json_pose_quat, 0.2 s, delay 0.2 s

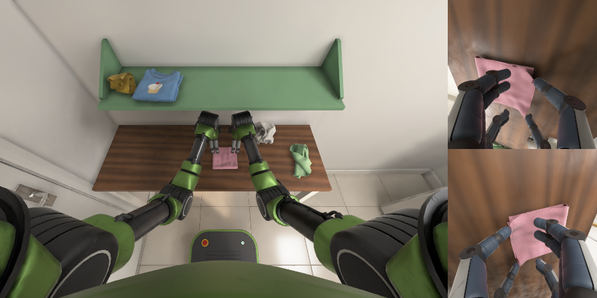R 585 -57 842, -25 8 -96, -97 2 25, 37, tips 0 -27 146, 12 26 147, -12 26 147. L 585 47 841, -25 -9 -96, 97 2 -26, 37, tips 0 28 146, 12 -27 146, -12 -27 146. Base. Camera 104 0 1614, 52 0 -85, 0 -100 0
{"right": {"position": [0.585, -0.057, 0.842], "rotation": [0.062, 0.690, -0.712, -0.119], "gripper": 0.037, "thumb": [0.000, -0.027, 0.146], "index": [0.012, 0.026, 0.147], "middle": [-0.012, 0.026, 0.147]}, "left": {"position": [0.585, 0.047, 0.841], "rotation": [0.062, -0.689, -0.713, 0.120], "gripper": 0.037, "thumb": [0.000, 0.028, 0.146], "index": [0.012, -0.027, 0.146], "middle": [-0.012, -0.027, 0.146]}, "base": [0.000, 0.000, 0.000]}

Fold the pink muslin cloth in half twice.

{"right": {"position": [0.577, -0.057, 0.860], "rotation": [-0.004, 0.695, -0.717, -0.056], "index": [0.012, 0.027, 0.147], "middle": [-0.012, 0.026, 0.146]}, "left": {"position": [0.577, 0.047, 0.859], "rotation": [-0.005, -0.693, -0.719, 0.057], "gripper": 0.038, "thumb": [0.000, 0.029, 0.146], "middle": [-0.012, -0.027, 0.147]}}
